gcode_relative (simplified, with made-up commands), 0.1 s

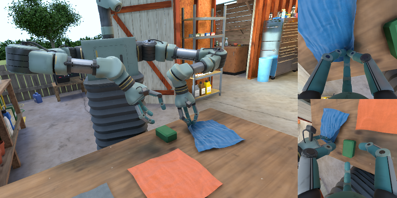R 425 137 143, 9 58 -81, -14 -80 -59, 67, tips 0 -41 146, 36 21 147, -36 21 147. L 364 320 41, 15 19 -97, 34 -93 -13, 2, tips 0 7 148, 8 -7 148, -8 -7 148. Camera 1052 -10 428, -93 19 -33, 22 97 -8

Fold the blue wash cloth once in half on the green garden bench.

T1 G91 G1 X0.0 Y0.0 Z0.0 A0.0 B0.0 C0.0 S66.8
T2 G91 G1 X1.3 Y-1.6 Z0.9 A-0.2 B-0.1 C-0.5 S2.3
